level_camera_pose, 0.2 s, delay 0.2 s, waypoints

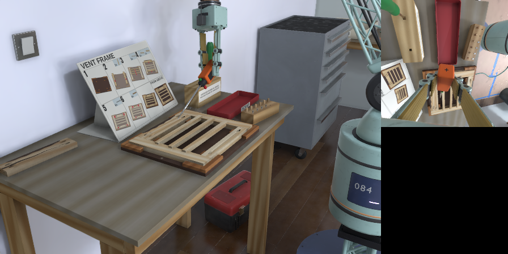R 74 438 1549, 1 95 -33, 73 -23 -64, 41. Camera 627, 0 40 91, 100 1 0
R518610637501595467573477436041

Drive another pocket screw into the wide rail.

R506627633485587452580483443032
